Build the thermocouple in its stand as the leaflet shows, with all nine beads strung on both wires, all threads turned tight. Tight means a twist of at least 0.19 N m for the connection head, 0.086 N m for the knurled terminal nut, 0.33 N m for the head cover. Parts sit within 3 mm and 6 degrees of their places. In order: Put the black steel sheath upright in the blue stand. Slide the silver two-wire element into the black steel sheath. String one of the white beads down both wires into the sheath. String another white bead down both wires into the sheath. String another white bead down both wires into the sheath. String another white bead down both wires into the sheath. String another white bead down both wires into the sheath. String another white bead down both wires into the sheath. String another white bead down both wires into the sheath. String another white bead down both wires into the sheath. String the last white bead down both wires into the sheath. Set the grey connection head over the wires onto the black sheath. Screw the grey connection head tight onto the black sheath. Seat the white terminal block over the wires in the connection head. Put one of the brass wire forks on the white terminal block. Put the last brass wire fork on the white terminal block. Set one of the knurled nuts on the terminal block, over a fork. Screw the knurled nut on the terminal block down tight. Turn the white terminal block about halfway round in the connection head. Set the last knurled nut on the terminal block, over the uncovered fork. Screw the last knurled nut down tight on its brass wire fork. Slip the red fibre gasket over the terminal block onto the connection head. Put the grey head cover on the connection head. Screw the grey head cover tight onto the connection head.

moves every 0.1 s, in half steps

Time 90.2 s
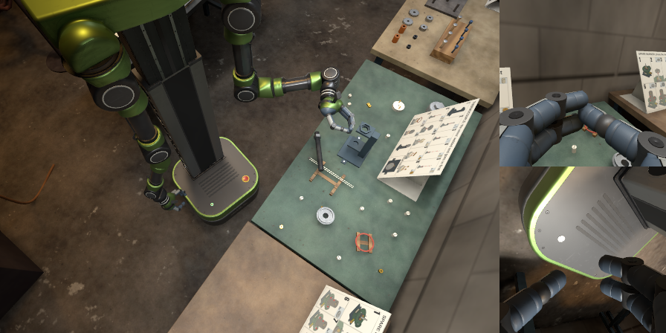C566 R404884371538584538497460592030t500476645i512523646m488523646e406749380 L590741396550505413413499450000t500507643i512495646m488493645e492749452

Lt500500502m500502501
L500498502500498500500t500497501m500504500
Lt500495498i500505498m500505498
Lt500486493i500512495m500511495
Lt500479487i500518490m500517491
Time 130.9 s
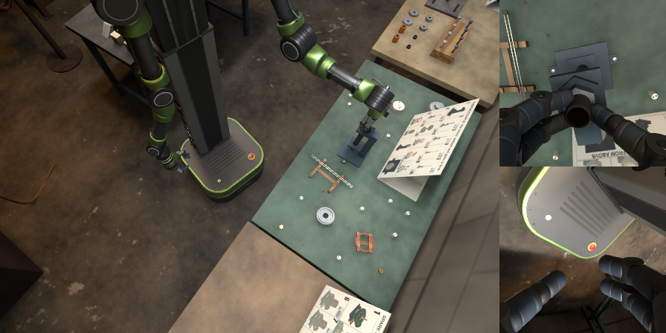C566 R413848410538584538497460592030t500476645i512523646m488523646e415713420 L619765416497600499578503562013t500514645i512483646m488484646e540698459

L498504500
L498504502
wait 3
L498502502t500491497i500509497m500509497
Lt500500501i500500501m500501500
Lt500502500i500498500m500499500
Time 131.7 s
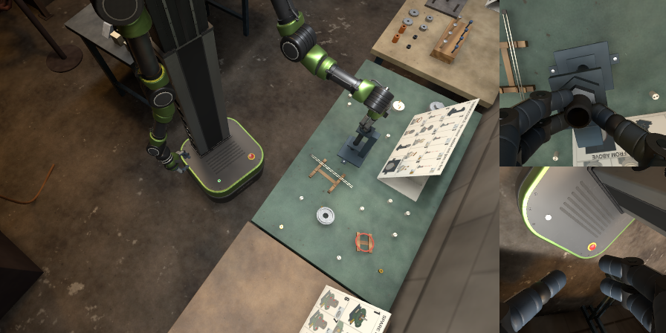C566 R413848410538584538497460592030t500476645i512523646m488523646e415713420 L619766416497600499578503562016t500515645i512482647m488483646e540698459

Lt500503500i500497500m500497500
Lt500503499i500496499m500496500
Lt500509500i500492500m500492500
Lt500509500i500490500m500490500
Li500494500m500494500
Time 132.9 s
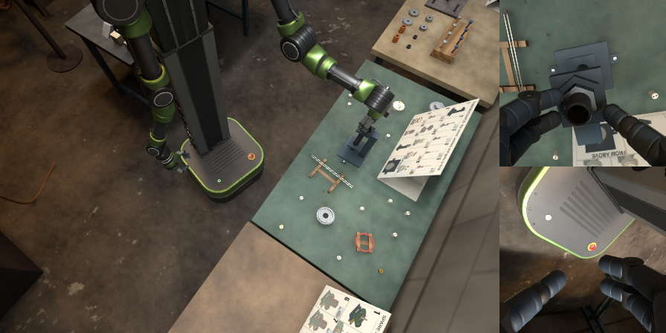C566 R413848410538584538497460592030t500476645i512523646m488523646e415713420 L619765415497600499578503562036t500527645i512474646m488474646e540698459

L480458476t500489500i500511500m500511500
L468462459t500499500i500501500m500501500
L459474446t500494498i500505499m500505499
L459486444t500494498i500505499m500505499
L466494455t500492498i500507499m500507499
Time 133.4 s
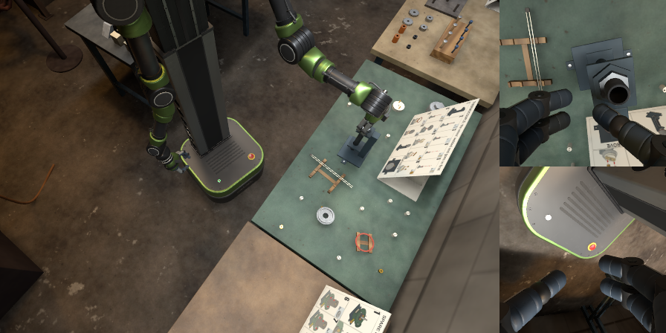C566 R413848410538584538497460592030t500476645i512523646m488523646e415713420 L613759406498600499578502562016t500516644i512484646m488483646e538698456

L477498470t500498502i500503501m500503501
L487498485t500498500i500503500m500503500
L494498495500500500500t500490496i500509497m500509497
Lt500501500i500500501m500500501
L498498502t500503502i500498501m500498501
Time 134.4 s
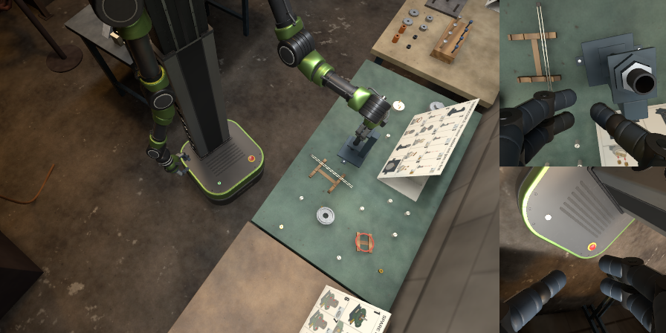C566 R413848407538585538496461592030t500476645i512523646m488523646e416713416 L611758401497600499578503563013t500516646i512486647m488486647e538697450

B521486501
B511492500
hold
hold
hold
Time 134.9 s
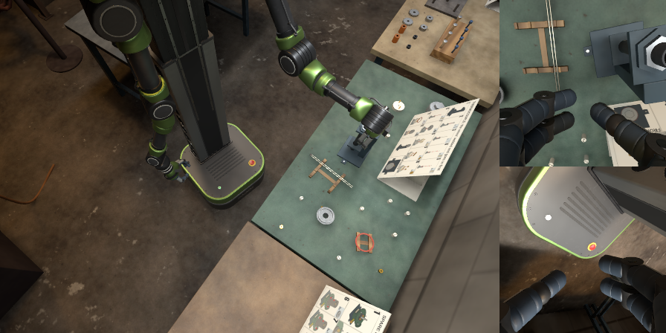C566 R414848399538584538496460592030t500476645i512523646m488523646e417713408 L612758393498600499578502563013t500516646i512486647m488486647e538698444

hold
hold
hold
hold
hold
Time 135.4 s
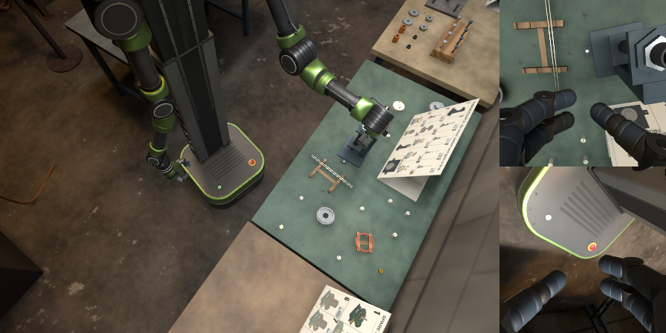C566 R414849399538584538496460592030t500476645i512523646m488523646e416713409 L612759392497600500578502563013t500516646i512486647m488486647e539697443

hold
hold
hold
hold
L497494492498484502500
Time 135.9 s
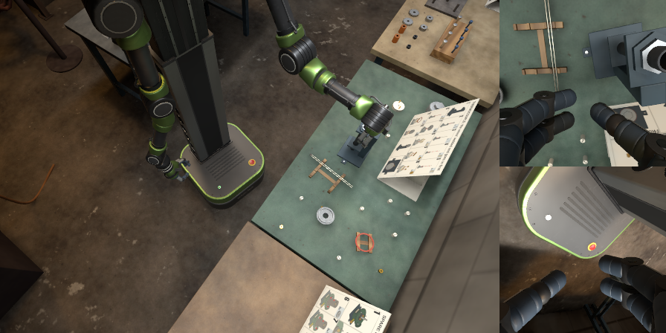C566 R414848399538584538496460592030t500476645i512523646m488523646e416713409 L612759393497600499578503563013t500516646i512486647m488486647e538697443

L496486483496464504500
L492478475491434507500
L491472471485410509500
L491470471476398504500
L491472473466398497500
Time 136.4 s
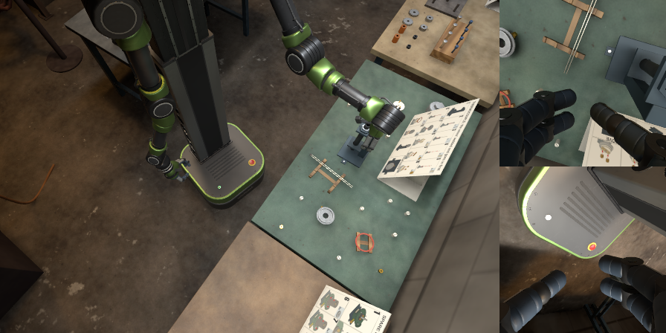C566 R414848399538584538496460592030t500476645i512523646m488523646e416713409 L610754387498599486534514593013t500516646i512486647m488486647e544692439

L490476477453400487500
L488478479445402483500
L486480481441398484500
L486478479445392491500
L488480477450386501500
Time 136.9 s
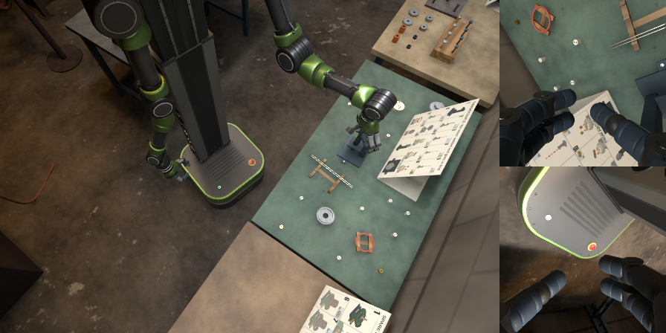C566 R414848399538584538496460592030t500476645i512523646m488523646e416713409 L609750381529587459469549582013t500516646i512486647m488486647e536700447

L490480475459382510500
L491480473468378517500
L491478471480376522500
L491476467496376524500
L491474465508378523500
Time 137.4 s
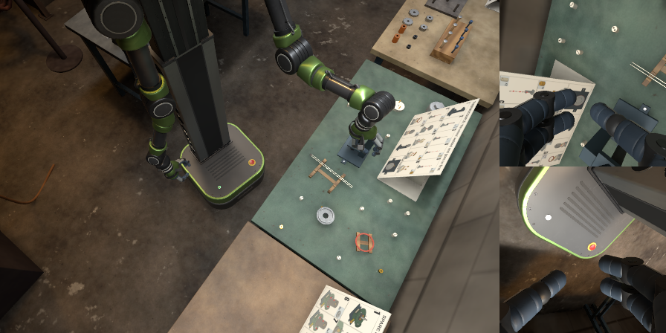C566 R414848399538584538496460592030t500476645i512523646m488523646e416713409 L608745375548586481416551518013t500516646i512486647m488486647e536699446

L492472463513378515500
L490472461514378505500
L488470461513380495500
L488470461511386489500
L489472465507408489500
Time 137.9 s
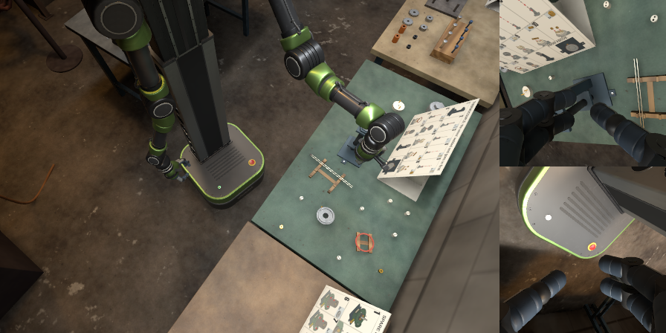C566 R414848399538584538496460592030t500476645i512523646m488523646e416713409 L606740368542586529429552452013t500516646i512486647m488486647e542687429

L491476471505434490500
L494484483503462494500
hold
hold
hold
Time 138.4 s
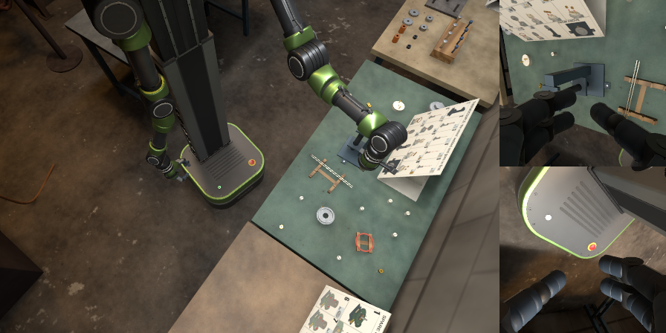C566 R414848399538584538496460592030t500476645i512523646m488523646e416713409 L605738365537584540443555439013t500516646i512486647m488486647e543680423

hold
hold
hold
hold
L502500504
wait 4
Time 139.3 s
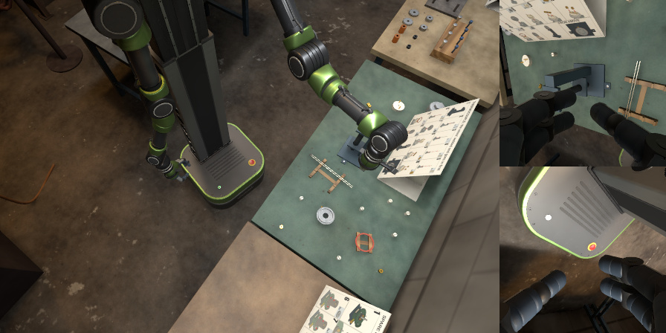C566 R414848399538584538496460592030t500476645i512523646m488523646e416713409 L606738365537584540443555439013t500516646i512486647m488486647e544680423

R498502502 L498500502
R498506502e500508500 L498506502e502504498
R498516502e502518500 L498514502e502514498
R500526502e504528502 L498526502e502524498
R500538502e504538502 L500536502e502536498
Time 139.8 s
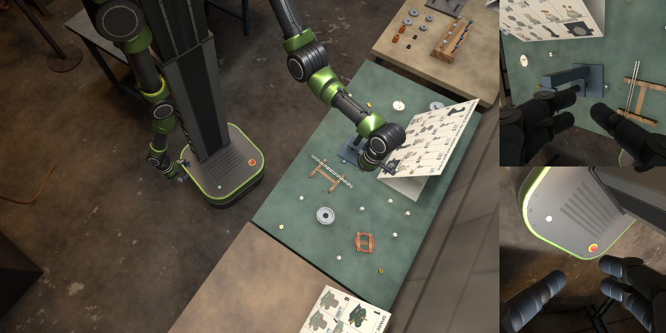C566 R414851399538584538496460592030t500476645i512523646m488523646e416715409 L606740365537584540443555439013t500516646i512486647m488486647e543683423

R500548500e500548500 L500546502e502544498
R500558500e489554493 L500554502e502550498
R500566500e466554481 L500564504e502552498
R498564502e468554481 L498564504e502552498
R498558502e481554488 L498558502e502552498
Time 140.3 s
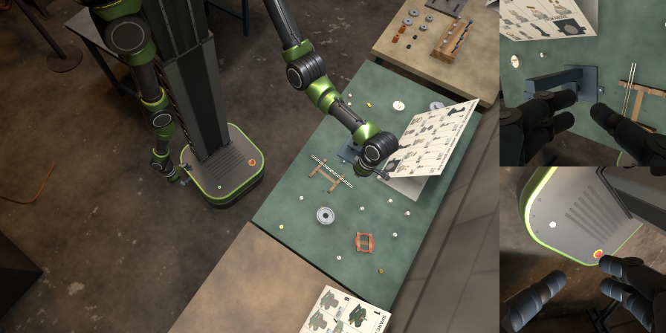C566 R414864399538584538496460592030t500476645i512523646m488523646e412726406 L606753365537584540443555439013t500516646i512486647m488486647e544693423

R498554502e494554497 L498552502e502550498
R500554502e496554498 L500552502e502550498
R500554502e494554495 L500554502e502550498
R500552502e500554500 L500552502e502550498
R500554502e492552495 L498552502e502550498
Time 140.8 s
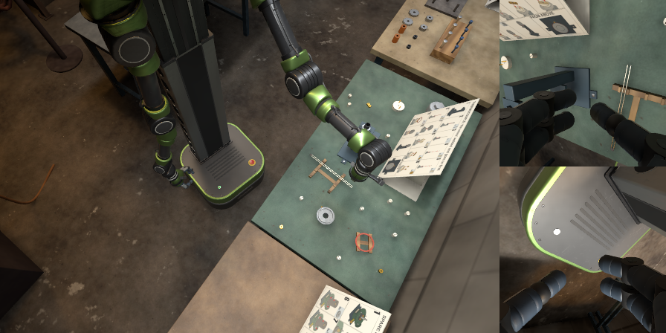C566 R414875399538584538496460592030t500476645i512523646m488523646e411737406 L606765365537584540443555439013t500516646i512486647m488486647e544704423

R500552500e500554500 L498550502e502550498
R500552500e504554502 L498550504e502550498
R498554500e496554498 L500552504e502550498
R500554502e502554500 L500552504e502552498
R500556502e494554495 L500554502e502552498
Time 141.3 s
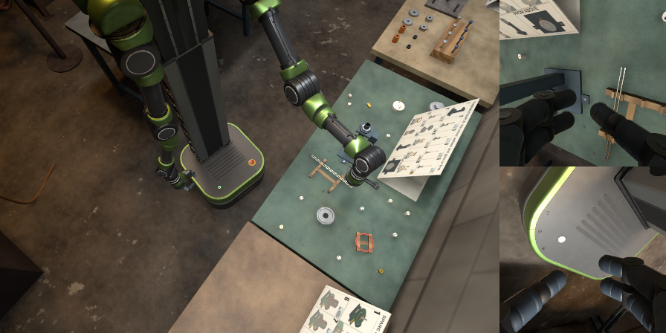C566 R414886399538584538496460592030t500476645i512523646m488523646e410748405 L606776365537584540443555439013t500516646i512486647m488486647e544715423

R500554502e506556503 L498552502e502552498
R498554500e500554500 L498554502e502552498
R498552500e508556505 L498550502e502550498
R498552500e504554502 L500552502e502550498
R500554502e498554500 L500552502e502550498
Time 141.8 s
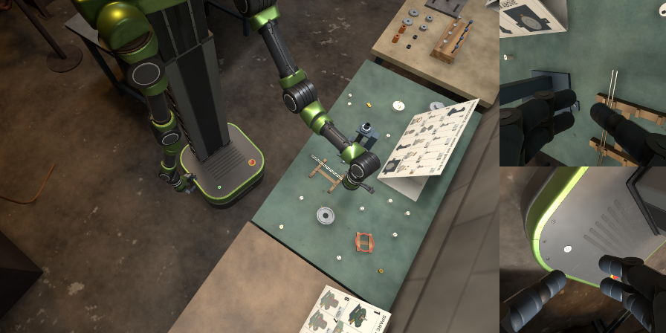C566 R414897399538584538496460592030t500476645i512523646m488523646e411759406 L606786365537584540443555439013t500516646i512486647m488486647e544727423

R500554502e498554500 L500552502e502550498
R500554502e504554502 L500552502e502552498
R500554502e504556502 L500552502e502552498
R500554502e506556503 L500552502e502552498
R500554502e502556500 L498554502e502552498
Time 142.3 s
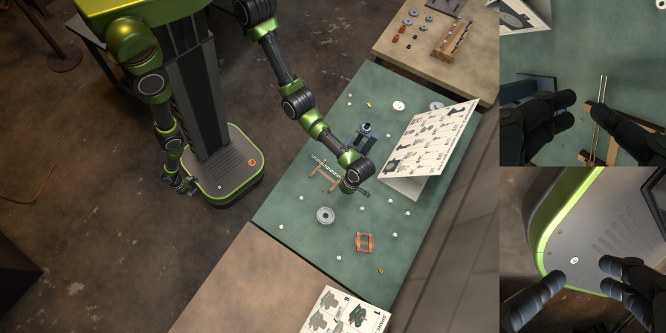C566 R414909399538584538496460592030t500476645i512523646m488523646e411771406 L606798365537584540443555439013t500516646i512486647m488486647e544738423

R500552500e506554503 L498552502e502552498
R500552500e500554500 L498552502e502552498
R500550500e510554505 L500550502e502550498
R500544502e529554517 L500544502e502550498
R500536502e538550522 L500534502e502546498
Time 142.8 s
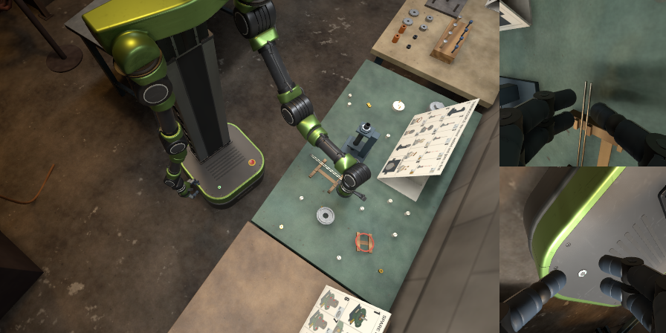C566 R414919399538584538496460592030t500476645i512523646m488523646e413782407 L606809365537584540443555439013t500516646i512486647m488486647e544749423

R500524502e529536517 L500522502e502532498
Re513520507
hold
R500502500
hold
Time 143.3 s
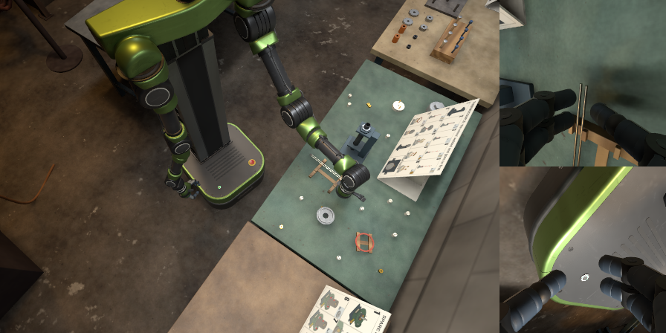C566 R414922399538584538496460592030t500476645i512523646m488523646e417786409 L606811365537584540443555439013t500516646i512486647m488486647e544754423

hold
hold
L501508508500498500500
L503518514
L506524519
L508526517
